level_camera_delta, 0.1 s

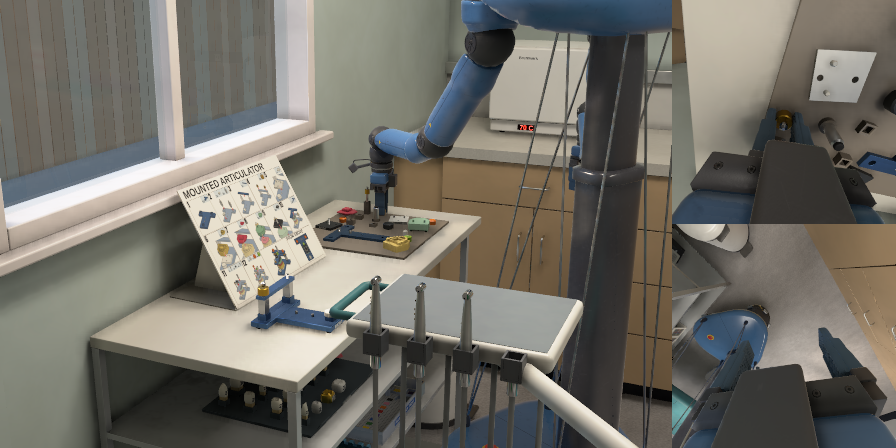R 771 680 2658, 0 100 0, 82 0 57, 94. L 133 739 2585, 0 100 0, -30 0 -95, 24. Base. Camera 1563, 0 29 96, 100 1 0

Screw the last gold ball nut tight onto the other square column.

R500500500 L500492499500500500476 B500500500
